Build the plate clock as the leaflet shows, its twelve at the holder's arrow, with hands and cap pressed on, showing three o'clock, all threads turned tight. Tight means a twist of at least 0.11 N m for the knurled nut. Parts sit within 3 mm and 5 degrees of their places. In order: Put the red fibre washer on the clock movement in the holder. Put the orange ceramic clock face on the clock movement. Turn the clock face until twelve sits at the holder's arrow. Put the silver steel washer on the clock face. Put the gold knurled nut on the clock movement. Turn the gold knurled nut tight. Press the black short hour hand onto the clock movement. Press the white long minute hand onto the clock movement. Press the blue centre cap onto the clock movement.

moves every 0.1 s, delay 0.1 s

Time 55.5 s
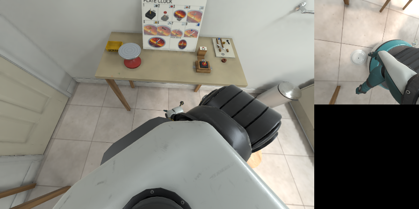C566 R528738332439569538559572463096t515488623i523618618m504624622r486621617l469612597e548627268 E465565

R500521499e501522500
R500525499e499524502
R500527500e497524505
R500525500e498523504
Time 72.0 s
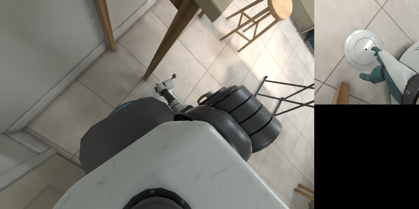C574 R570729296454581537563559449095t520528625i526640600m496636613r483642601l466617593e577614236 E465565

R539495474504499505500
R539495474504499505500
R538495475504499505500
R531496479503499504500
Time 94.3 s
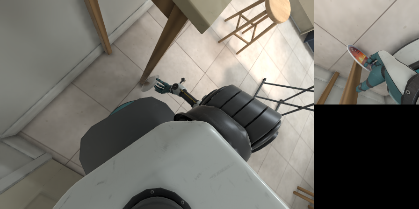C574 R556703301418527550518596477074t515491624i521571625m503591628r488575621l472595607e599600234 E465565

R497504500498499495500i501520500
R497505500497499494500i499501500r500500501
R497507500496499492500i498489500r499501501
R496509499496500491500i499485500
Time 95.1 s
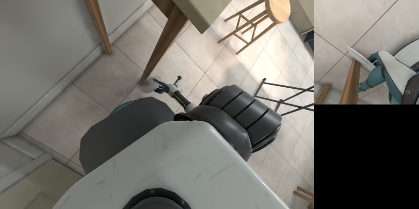C574 R554711300425548545537587469077t515491624i521576626m503591628r487576622l472595607e588607230 E465565

R496508500496499492500i500494498
R496506500497500493500i500496499
R497504500498500495500i501500500
R497503499499500497500i501505502
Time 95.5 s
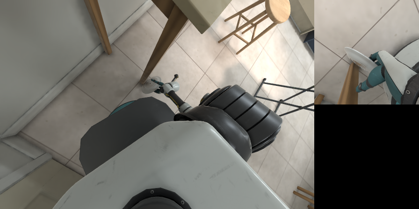C574 R552715300430558541546581465074t515491624i521571624m503591628r487575622l472595607e583610231 E465565

R499501500499500498500i501508502
Ri500509502
Ri499505501
R499498500i498500500r501500499
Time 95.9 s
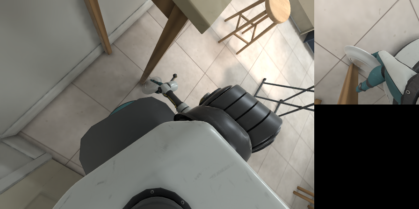C574 R552716300431560540548580464079t515491624i522581627m503591628r487576622l472595607e582610231 E465565

Ri499495499r501500498
Ri500494499r502499498
Ri501492498
Ri501490497r500499500
Ri501489497r499500501
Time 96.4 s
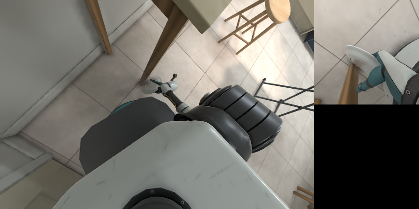C574 R552716300431560540548580464077t515491624i521577625m503591628r489575620l472595607e581611231 E465565

Ri500490497
Ri499494499
Ri499500502
Ri498505503
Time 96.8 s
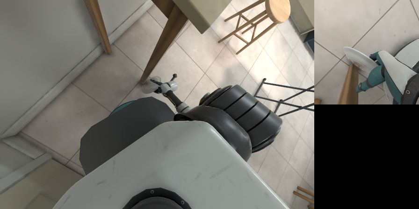C574 R552716300431560540548580464073t515491624i521568623m503591628r488576621l472595607e581611231 E465565

Ri500488501m501492497r500491500l500492503
Ri500476492m501477498r499483499l498489503
Rm500480499r500477492
Rm500476492r501478490l499495501
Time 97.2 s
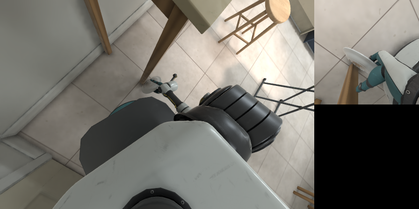C574 R552716300431560540548580464060t515491624i521555622m504577626r487564621l471587610e581610231 E465565

Ri499492496m501477490r503479488l501494500
Ri499491495m501478488r502484489l501494500
Ri499489493m501481486
Ri500491493m501483485r501492491l502496499
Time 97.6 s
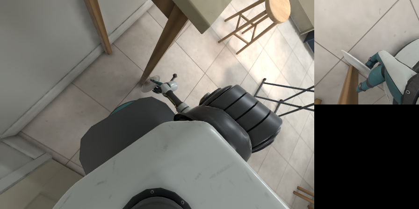C574 R552716300431560540548580464039t515491624i520543615m505549615r490540607l471579610e581611231 E465565

Ri500495496m501488486r499493490
Rr499493490
Rr500496494
Rr502500502
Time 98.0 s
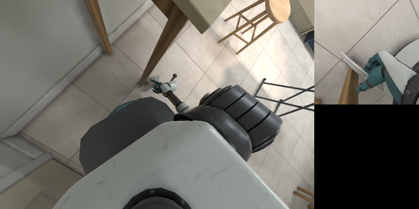C574 R552716300431560540548580464029t515491624i520536610m506535599r489532597l472576609e581611231 E465565

Rm500500499r501506510
Ri500500499r499510512
Ri499497493r497512512
Rr499504504
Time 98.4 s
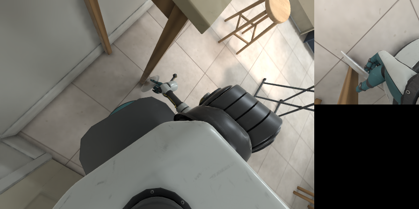C574 R552716300431560540548580464029t515491624i520536609m506535598r490539607l472576609e581610231 E465565

Ri500497493r500498498
Ri500497492r501495494l501500500
hold
hold
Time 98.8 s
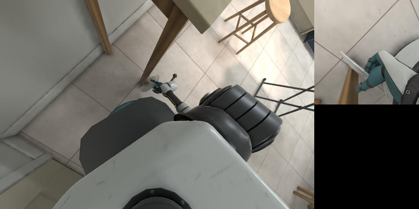C574 R552716300431560540548580464027t515492624i519533600m506535598r490539606l472576609e581610231 E465565

hold
Ri500499497
Ri501499496
Ri501499495
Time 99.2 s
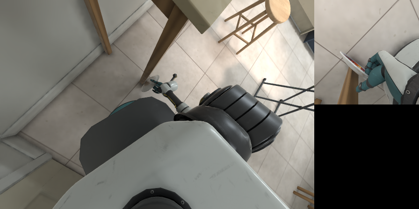C574 R552716300431560540548580464027t515491624i519532597m506535598r490538604l472576609e581611231 E465565

Ri501499496
Ri500499496
Ri500499496
Rt502510501i501499496
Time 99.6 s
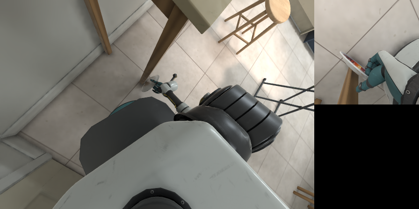C574 R552716300431560540548580464026t515491624i520531592m506535598r490538604l473576609e581611231 E465565

Rt504525501
Rt505539500
Rt504532499i500500499
Rt503528497
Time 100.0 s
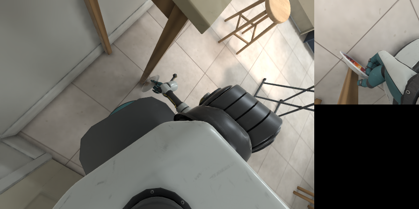C574 R552716300431560540548580464002t519516626i521531589m506535598r490538604l473576609e582610231 E465565

Rt503538492
Rt503540491
hold
Rt503537491i500495498m500497499
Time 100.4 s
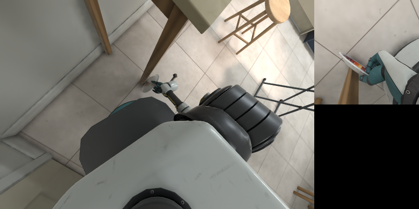C574 R552715301431559541548580465000t518522627i521535590m506537599r490538604l473576609e582610231 E465565

Rm500495498r501498499
Rm499493497r501497498
R499502499
hold
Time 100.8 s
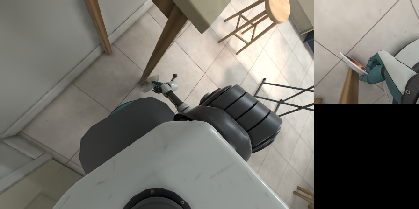C574 R552715301431559541548580465000t518522627i521536590m505536600r490538605l473576609e582610231 E465565

hold
R499499498
R501495496
R504491495m501498496r500500499
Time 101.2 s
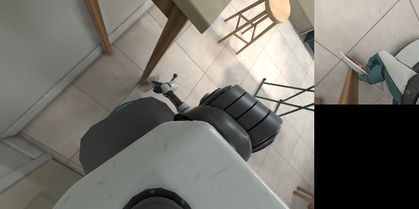C574 R553715300431560541548580464000t519522627i521536591m505536602r490537604l473576609e583610230 E465565

R506488495m502498493r499500499
R510485495t502535491m503497490r499500499
R515482494m504495488r499498498
R522481491t502533491m503492487r500497498
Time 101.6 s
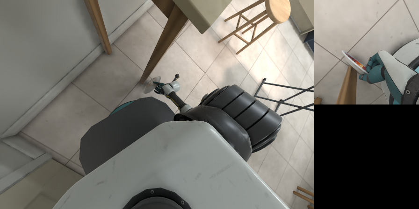C574 R556710297431560540549580464000t519524627i521538591m506538598r489538604l473576609e588606228 E465565

R527480490m501489487r501496497
R530481489
R531481489
R531481490m499497502r500501501
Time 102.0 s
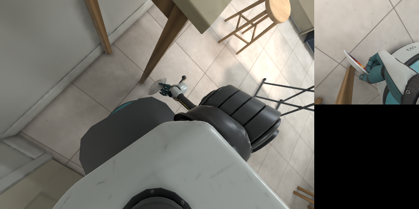C574 R567704294431560540549580464000t519524627i521538590m506537597r490536603l473576609e600596227 E465565

R529482490m498496503r500502502
R525484491m497494503r500503503
R519487493m497492501
R512491496m498490496r500500501
